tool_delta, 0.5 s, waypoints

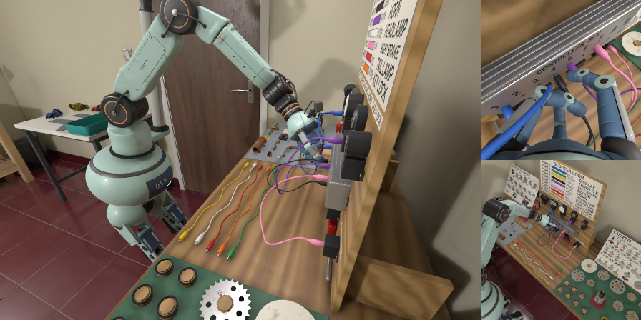R 222 297 538, 43 62 -65, -89 42 -19, 31, tips 0 28 101, 18 9 144, -20 8 145. Base. Camera 1305, -2 48 88, 100 4 0

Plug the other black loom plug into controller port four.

R498503493503505506498t500500501i499501503m503500501 B500500500
